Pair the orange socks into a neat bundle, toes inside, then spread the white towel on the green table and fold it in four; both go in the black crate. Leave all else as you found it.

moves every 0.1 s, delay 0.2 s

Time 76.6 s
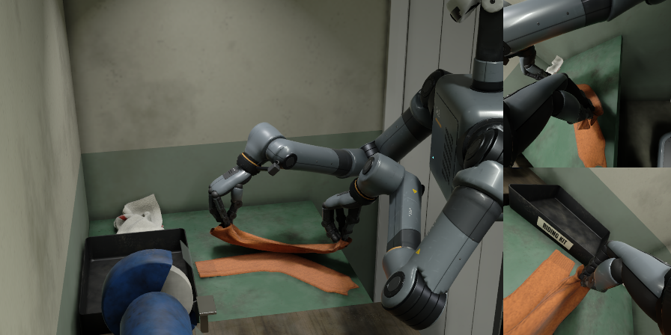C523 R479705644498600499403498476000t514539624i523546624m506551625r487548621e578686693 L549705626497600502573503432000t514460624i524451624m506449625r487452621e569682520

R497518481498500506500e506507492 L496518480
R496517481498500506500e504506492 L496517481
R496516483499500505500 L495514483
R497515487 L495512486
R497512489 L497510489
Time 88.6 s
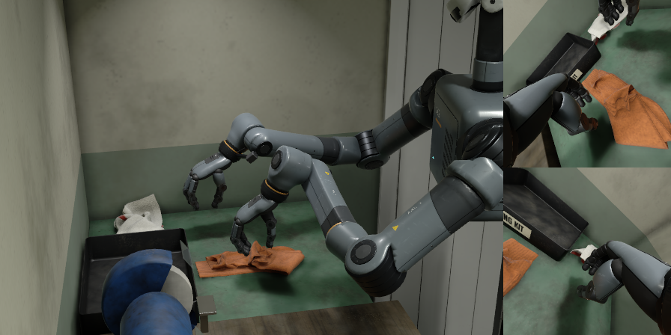C523 R465703665493600498402493480032t516522623i526571624m506571625r485572621e575680699 L499705615514599500599486494036t517479624i526428625m506427625r485428621e554674532

R508510455500498497500 L504488450501506504500
R508510455501499497500 L504488451501507504500
R508509456501499496500e491502483 L504488452500506504500
R507508461500499497500 L504489457500505504500
R506507472500499498500 L503492469500504503500
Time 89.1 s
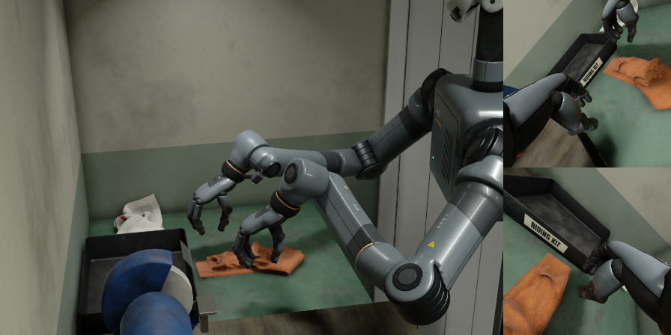C523 R470708641499600500402499478032t516522623i526571624m506571625r485572621e571684688 L501698588505600500598495482036t517479624i526428625m506427625r485428621e569670506

R504504483500499499500 L502495481500503501500
R501502493 L500498491
R500500498
R500500500
hold
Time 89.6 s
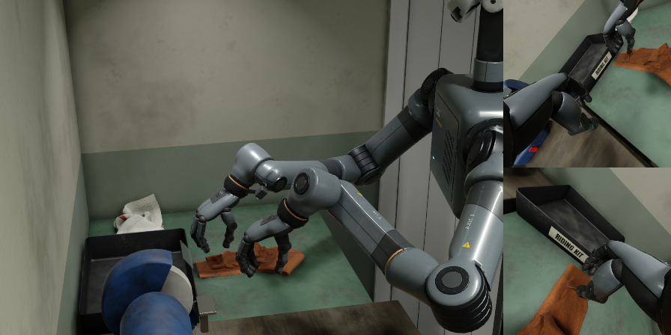C523 R473711627502600501403502476032t516522623i526571624m506571625r485572621e568684682 L503694572500600500597500475036t517479624i526428625m506427625r485428621e580664494

R500501500
R500507501500500499500
R499514501
R498520500500500499500
R498522500
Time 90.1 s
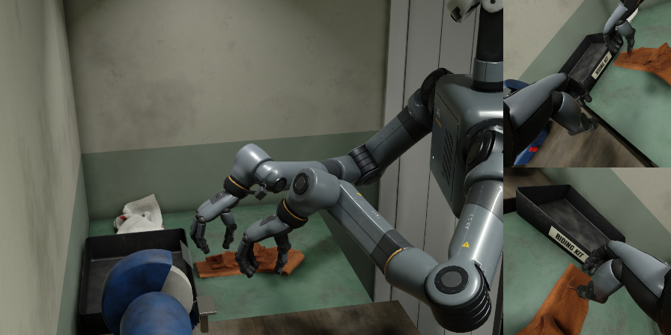C523 R473712627503600501403503476032t516522623i526571624m506571625r485572621e569684682 L503694572500600500597500475036t517479624i526428625m506427625r485428621e580664494

R499518500500500499500
R500513500
R500508500
R500506500
R500503500
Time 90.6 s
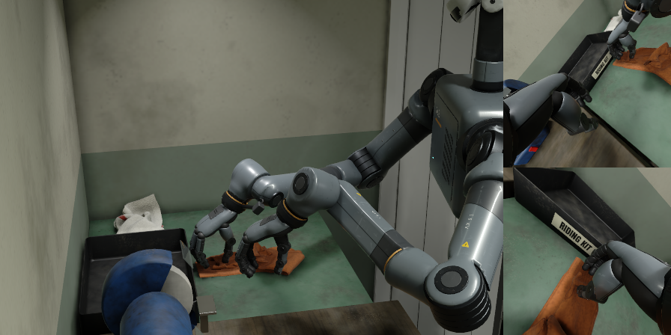C523 R472722627504600501403504476032t516522623i526571624m506571625r485572621e570686681 L503694573500600500597500475036t517479624i526428625m506427625r485428621e580664494

hold
Rt500501501
hold
Rt501501501
Rt501502500i500499500m500498500r500499500
R501501500t500506500i500496500m500495500r500495500
R502502500
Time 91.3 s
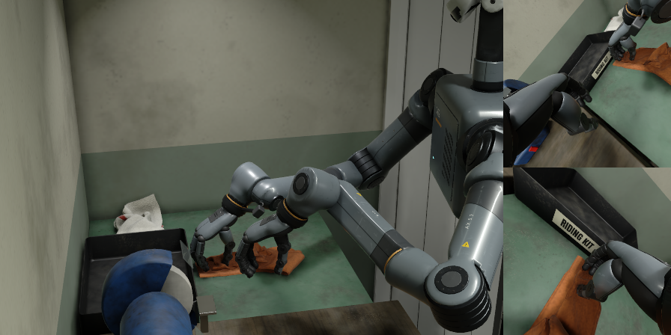C523 R472724628504600501403504476032t516523624i526571624m506571625r485572621e570686681 L503694573500600500597500475036t517479624i526428625m506427625r485428621e580664494

R503502500t500506500i500496500m500495500r500495500
R503502501t500506499i500496500m500495500r500495500
R502502501t500506499i500496500m500495500r500495500
R502502501t500505500i500496500m500495500r500495500
R503502501i500496500m500495500r500495500
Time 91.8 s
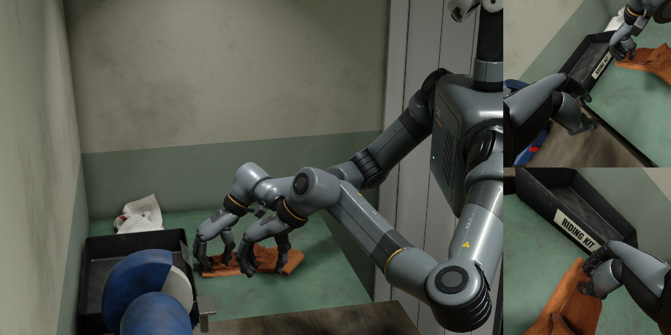C523 R473724628504600501403504476021t516528624i525566624m506565625r486566621e571686681 L503694573500600500597500475036t517479624i526428625m506427625r485428621e580664494

R503502501t501504500i500496500m500495500r500495500
R502502501t500505500i500496500m500495500r500495500
R502502501t500505500i500496500m500494500r500495500
R503502501t500505500i500496500m500494500r500495500
R503502501t500506500i500495500m500493499r500495500
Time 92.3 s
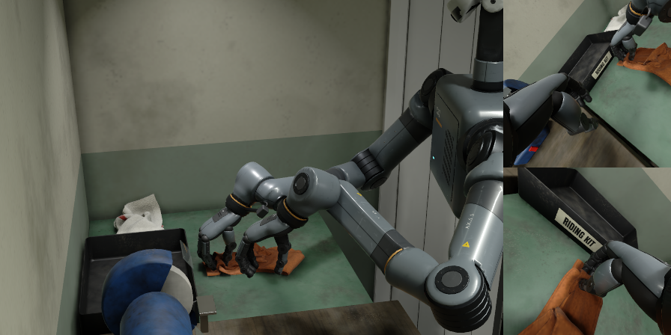C523 R475724628504600501403504476009t517534624i525560624m506558625r486558621e572687682 L503694572500600500597500475036t517479624i526428625m506427625r485428621e580664494

R503502501t501506500i500495500m500493499r500495500
R503503501t501508500i499494500m500497499r500495500
Rt501503499i499493500r500495500
R502503501i499492499m500498498
Rt501511497i499494498m500495498
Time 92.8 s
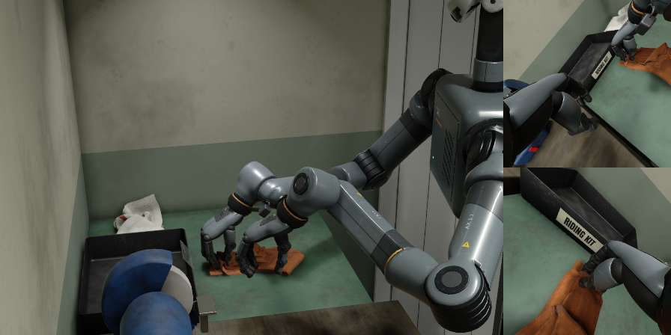C523 R476724628504600501403504476002t516537625i524556626m506554626r487551621e573687682 L503694572500600500597500475036t517479624i526428625m506427625r485428621e580664494

Rt503527491i499487494m500491496
Rt505540482i498481490m500487493
Rt507546476i498477488m500485492
R502500501500501501500t508546477
R504495502500502502500m500484492
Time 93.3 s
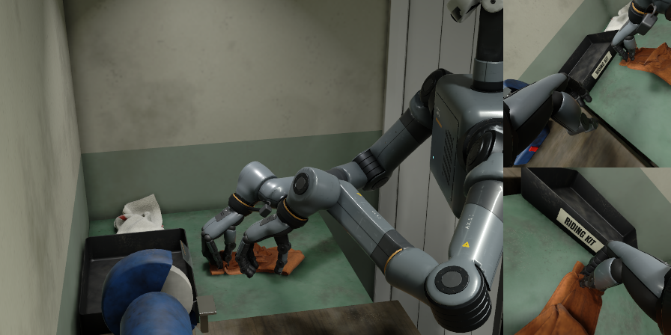C523 R476724628504600501403504476000t515538625i524552625m506554626r487547621e573687682 L503694572500600500597500475036t517479624i526428625m506427625r485428621e580664494

R508487502500503503500
R513477501500504505500
R519474500500504506500 L501499500
R524474500499505507500 Le499497499
R528478500499506507500
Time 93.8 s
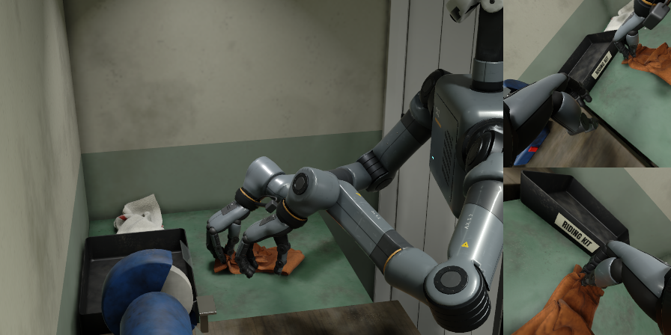C523 R480718629499600500402499480000t514541625i524554626m506556627r487547621e577689684 L503694573500600500597500475036t517479624i526428625m506427625r485428621e580664494

R531483500500505507500
R533490500500505507500
R535496500499506507500e533508508
R533503500499506507500
R530511500500506508500
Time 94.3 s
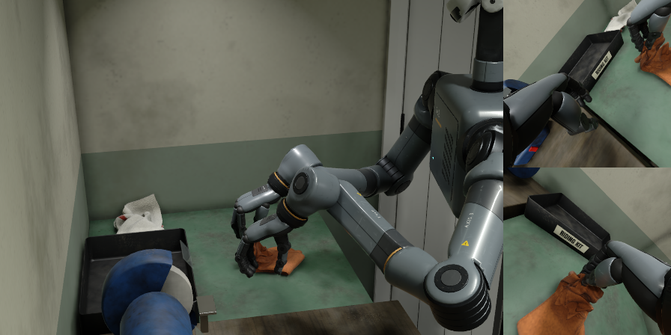C523 R495708629485599500402485490000t514541625i524554626m506556627r487547621e590694688 L503694573500600500597500475036t517479624i526428625m506427625r485428621e579663494

R524515500500506507500
R517516500499505506500
R511514500499503504500
R506510500500502502500
R502505500
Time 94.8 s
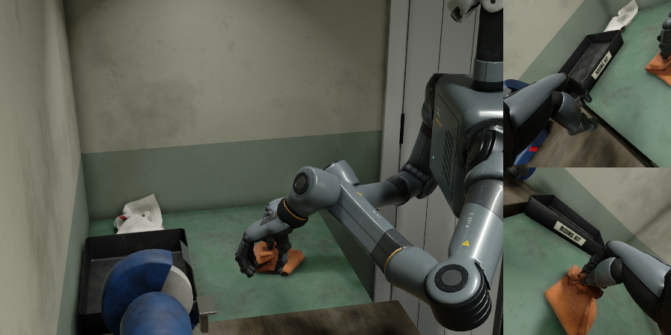C523 R508712630472596501404472500000t514542625i524553626m506556627r487547621e608697691 L503694573500600500597500475036t517479624i526428625m506427625r485428621e579663494

R501502499
hold
R500500500
hold
Rt508535482i498481490m500487492r500504501
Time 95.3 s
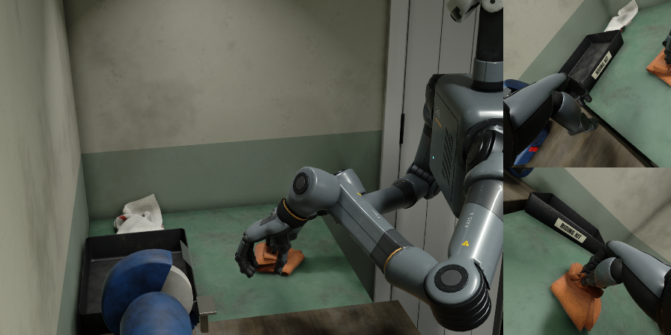C523 R510715629469595501405469503000t514542624i524553626m506556627r487547621e611697690 L503694573500600500597500475036t517479624i526428625m506427625r485428621e579663494

Rt504509495i500500498m500503498r499515502
R501500500t503481500i502518500m500515499r498524501
Rt503474500i502523500m500519499r498524500
Rt503468499i502523499m500518498r499515499
Rt501482499m500512498r499509499
Rt500493499i500505499m500505499r499506499
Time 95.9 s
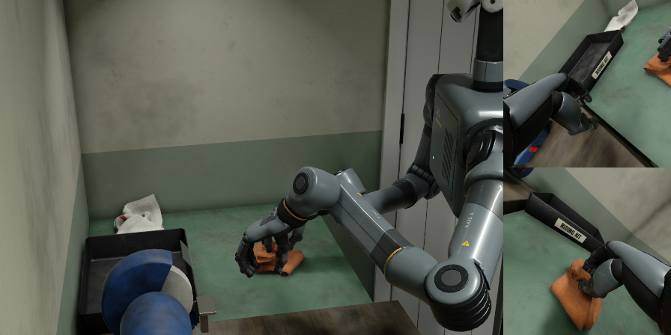C523 R511715629469595501405469503030t516525624i526571625m506571626r485571622e611697690 L503694573500600500597500475036t517479624i526428625m506427625r485428621e580663494

hold
Rt500501500
R502499500
R503498500
R503498501
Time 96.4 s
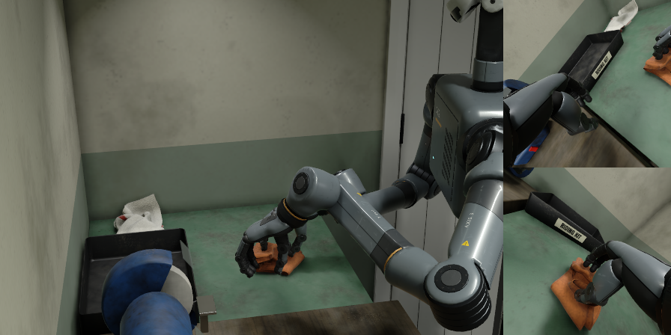C523 R511715630469595501405469503049t517514623i527580624m506579624r485579621e611697690 L503694573500600500597500475036t517479624i526428625m506427625r485428621e580663494

R503498501
R503497500
R503492500
R504487500
R503484500e494499502
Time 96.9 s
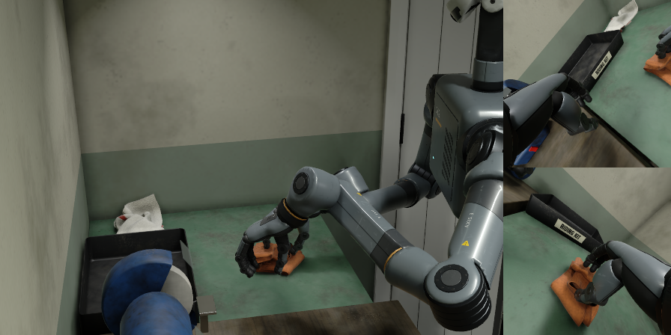C523 R512714630469595501405469503049t517514623i527580624m506579624r485579621e612697691 L503694573500600500597500475036t517479624i526428625m506427625r485428621e579663494

R500483501500499498500
R494486501500498494500
R487491501500497489500
R482494500501496486500
R480497500501495485500
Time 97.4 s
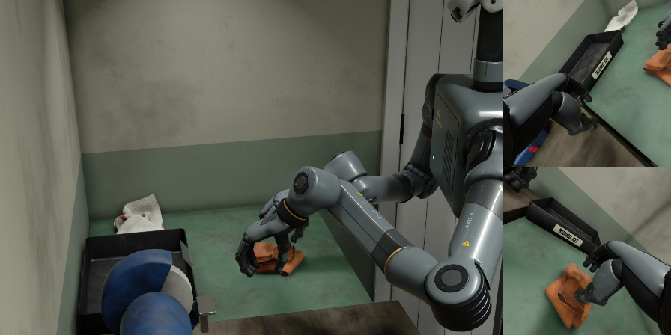C523 R512706630475597500403475501049t517514623i527580624m506579624r485579621e608697691 L503694573500600500597500475036t517479624i526428625m506427625r485428621e579664494

R479498500500495484500
R480498500500495485500
R483498500500496488500
R488498501500497492500
R494498500500499495500
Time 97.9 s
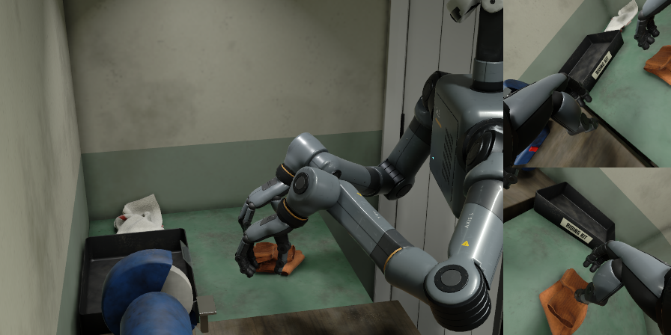C523 R502705630504600501400504492049t517514623i527580624m506579624r485579621e588695684 L503694573500600500597500475036t517479624i526428625m506427625r485428621e579663494

hold
R500500500500500500500
hold
Rm500501500r500501500
R500501500500501499500t500494500i501506500m500507500r499506500
R499502499500503497500t500488500i501511500m500512500r499512500
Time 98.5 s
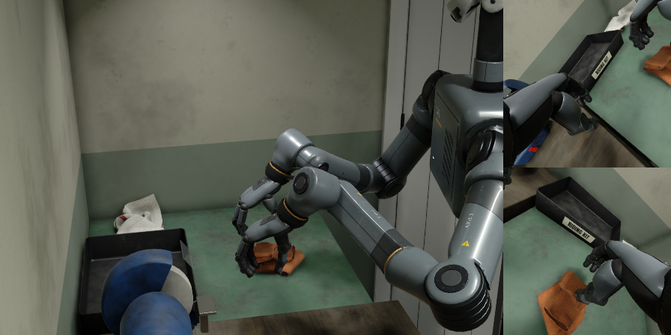C523 R500704630510599501401511490049t517514623i527580624m506579624r485579621e583693682 L503694573500600500597500475036t517479624i526428625m506427625r485428621e579664494

R498504497500506495500t500484500i502516500m500516500r499516500
R497508496500509492500t500484500i501515500m500515500r499514500
R499511496500509491500r499510500
R503513497500506493500
R510511498500503496500
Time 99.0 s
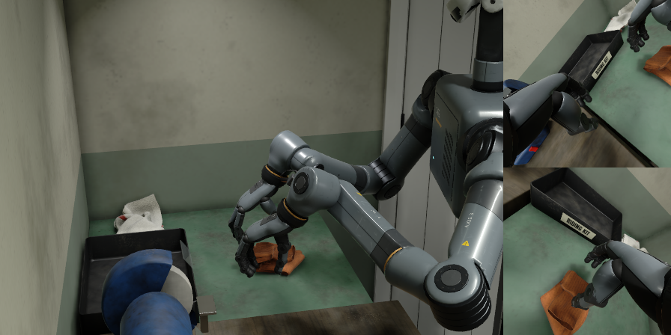C523 R499706629518598500402518499080t517499623i528595624m506595625r483595621e580693679 L503694573500600500597500475036t517479624i526428625m506427625r485428621e579664494

R518508498500502499500
R523503498
R526499498500500501500
R526497498
R526498498500500501500
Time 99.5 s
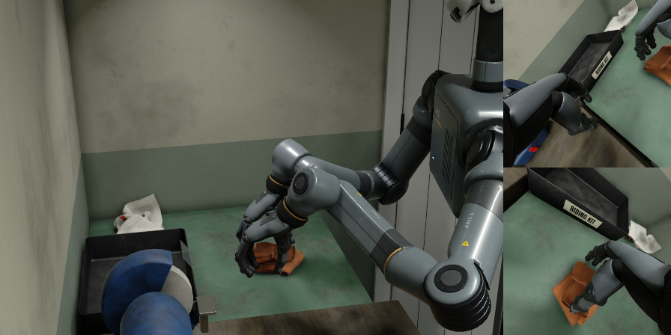C523 R506711627525597499403525506090t517493623i528600624m506600625r483600621e584695677 L503694573500600500597500475036t517479624i526428625m506427625r485428621e579664494

R526499498
R526500498
R526501498
R526502498e517502507
R524500498
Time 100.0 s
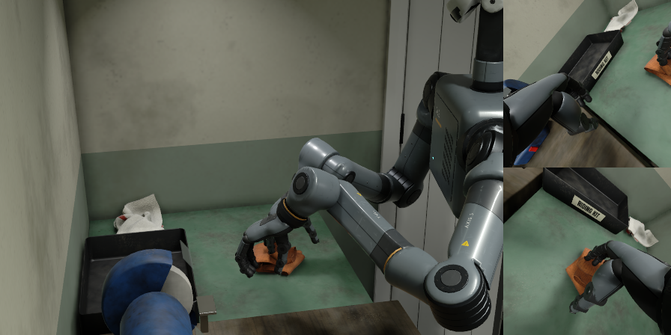C523 R519710627523597498403523506090t517493623i528600624m506600625r483600621e594698680 L503694573500600500597500475036t517479624i526428625m506427625r485428621e579664494

R520496498
R510491500500499501500
R497487502500499503500
R480488505501498504500
R465494508501497504500
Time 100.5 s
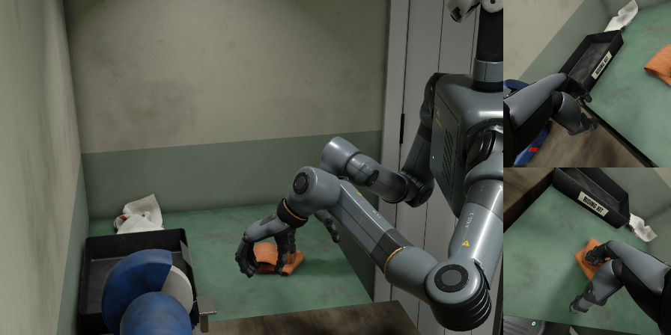C523 R532709626522598499403522505090t517493623i528600624m506600625r483600621e601699682 L503694573500600500597500475036t517479624i526428625m506427625r485428621e579663494

R456498510500497505500
R454501510500497506500
R462502509500497505500
R473501507500498503500
R485501504500499502500
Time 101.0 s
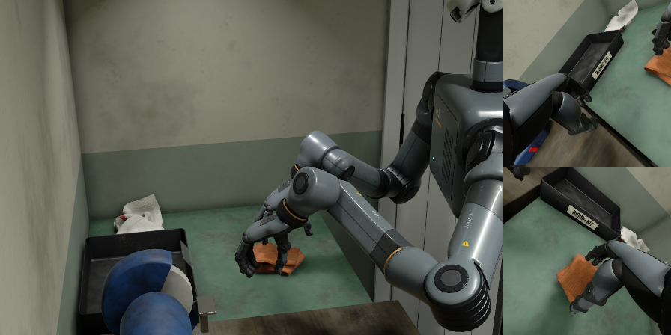C523 R513706630514599500401514500090t517493623i528600624m506600625r483600621e591696683 L503694573500600500597500475036t517479624i526428625m506427625r485428621e579663494

R494500501
hold
hold
R501501500
R501506499500502500500
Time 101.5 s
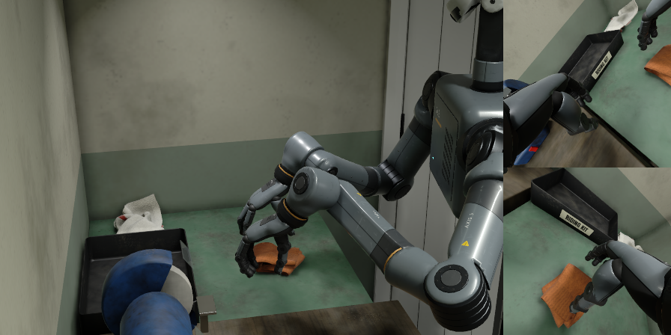C523 R505706631511599500401511498090t517493623i528600624m506600625r483600621e588695683 L503694573500600500597500475036t517479624i526428625m506427625r485428621e579663494

R500513498500504500500
R500519498500506500500
R501523498500507500500
R501521498
R500517500
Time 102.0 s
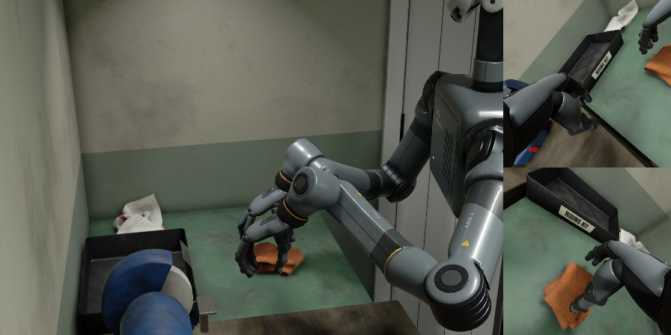C523 R505711631511599500401511504090t517493623i528600624m506600625r483600621e590696682 L503694573500600500597500475036t517479624i526428625m506427625r485428621e579663494

R500516500500501500500e504500504
R500514500
R500511500
R500508500
R500504500
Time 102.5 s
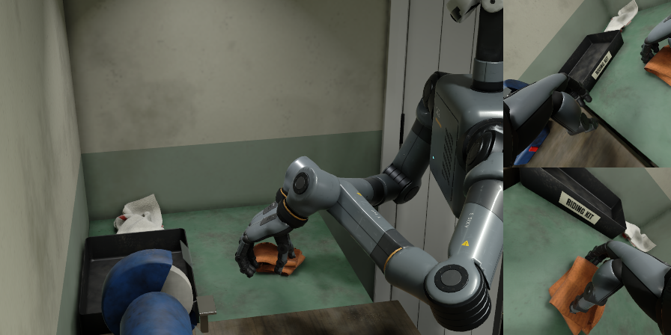C523 R505721630511599499401511508090t517493623i528600624m506600625r483600621e593697683 L503694573500600500597500475036t517479624i526428625m506427625r485428621e579663494

hold
hold
hold
R502501500t500506500i499494500m500495500r500497500
R503500500i499493500r500496500
R503500500t500506500m500495500
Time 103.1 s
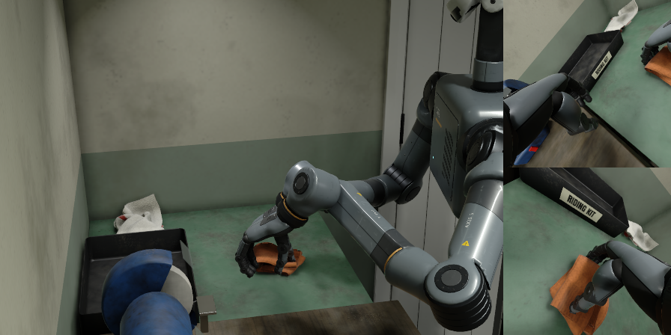C523 R505723630510599499401510508090t517493623i528599624m506600624r483600621e593697683 L503694573500600500597500475036t517479624i526428625m506427625r485428621e579663494

R503500500t500507500i499494500m500495500r500496500
R503500500t500508500i499493500m500495500r500496500
R503500500t500508500m500495500r500496500
R503500500t500508500i499494500m500495500r500496500
R503500499t500507500i499494500m500495500r500496500
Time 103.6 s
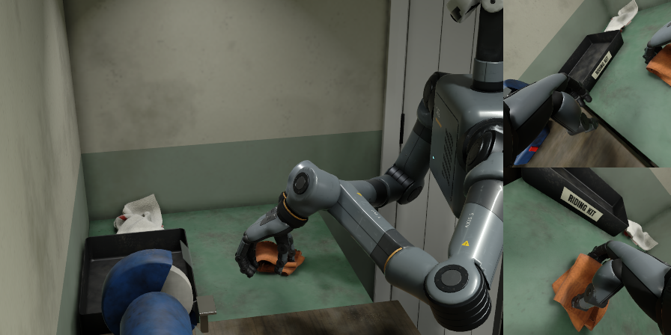C523 R507723630510599499401511508072t517502623i527588624m506592624r483594621e595697683 L503694573500600500597500475036t517479624i526428625m506427625r485428621e579663494

R503500499t500507500i499494500m500495500r500496500
R503500500t500507500i499494500m500495500r500496500
R503500500i499495500m500495500r500496500
R503500500t500506500i500495500m500495500r500496500
R503500500i500495500m500495500r500495500
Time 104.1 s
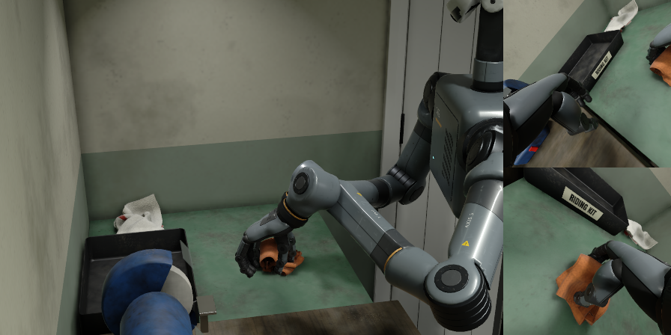C523 R509723630511599499401511508056t517510623i527580624m506585624r484588621e596698683 L503694573500600500597500475036t517479624i526428625m506427625r485428621e579663494

R503500500t500505500i500496500m500495500r500495500
R503500500i500495500m500495500r500495500
R503500500t500504500i500496500m500495500r500495500
R503500499t500504500i500496500m500495500r500495500
R503500499t500504500i500496500m500495500r500495500
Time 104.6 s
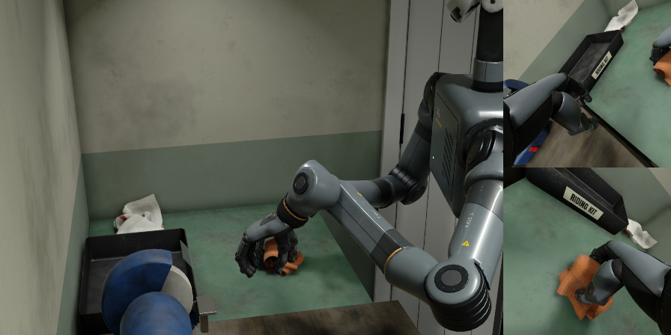C523 R510723630511599499401511508044t517515623i526574624m506577624r484581621e597698684 L503694573500600500597500475036t517479624i526428625m506427625r485428621e579663494

R503500500i500496500m500495500r500495500
R504500500t500504500i500496500m500495500r500495500
R504500500i500495500m500495500r500494500
R503500500t500504500i500495500m500495500r501494500
R503500499t500504500i500495500m500495500r501494500
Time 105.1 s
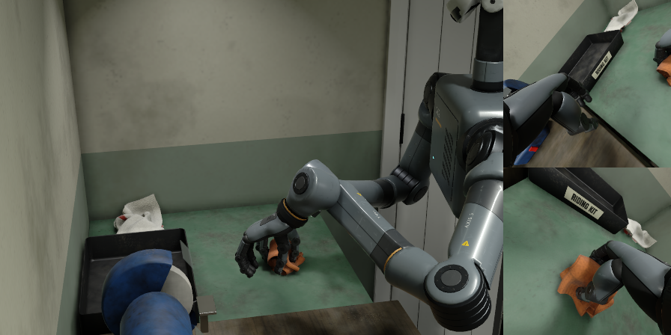C523 R512723630510599499401510508035t517519623i526569625m506570625r485574621e598698684 L503694573500600500597500475036t517479624i526428625m506427625r485428621e579663494

R503500499i499495500m500495500r501494500
R502500500t500504500i499494500m500495500r501494500
Rt500505501i499494500m500495500r501494500
Rt501505500i499493499m500494499r501494500
Rt501506500i499492499m500494500r501494499
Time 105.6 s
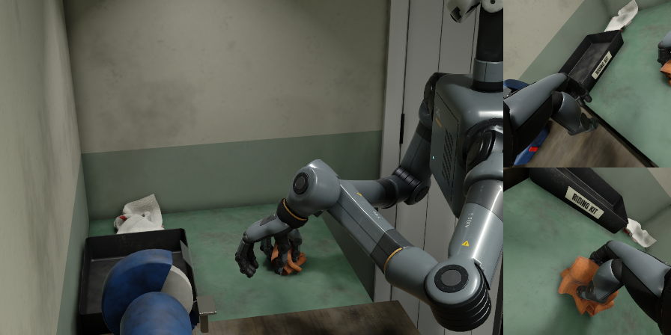C523 R513722630510599499401510508026t516521623i525563625m506564625r486565621e599698684 L503694573500600500597500475036t517479624i526428625m506427625r485428621e579663494

Rt501504499i499492499m500494499r501494499
Rm500494500r501494499
R500497500i500498499m500494499r500495500
R500492500m500494499r500495500
R499484500m500493499r500495500
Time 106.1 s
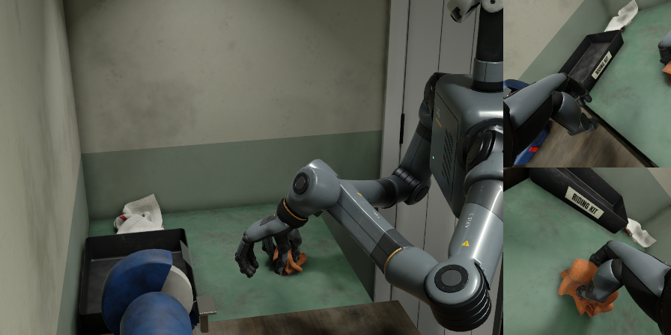C523 R513722630511599499401511508021t516520624i524558626m506558625r487557621e599698684 L503694572500600500597500475036t517479624i526428625m506427625r485428621e579663494

R497476499r500495500
R490470498m500493499r500494500
R483466498t500510499i500496499m500497498r500497500
R474467497500499501500t501514498i499494498m500496497r500498499
R466469497500497502500t501518497i499492498m500496497r500499499
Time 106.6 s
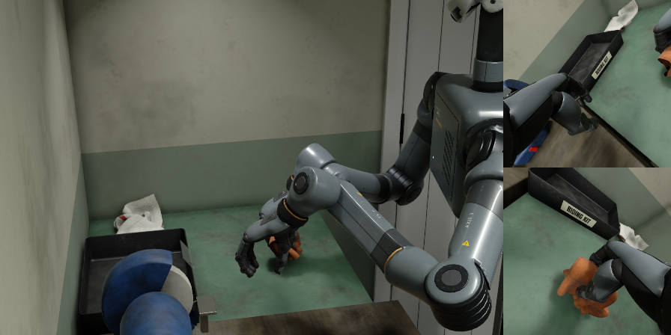C523 R510711629510599499401510508020t517519624i525559625m506553626r487551622e594698682 L503694573500600500597500475036t517479624i526428625m506427625r485428621e579663494

R460475500500495503500
R458482503500493505500r500498500e471484503
R455487506500491507500t501516497i499493498m500494498
R453490507500490507500
R454492507500490507500t501516497i499492497m500493497r500497499
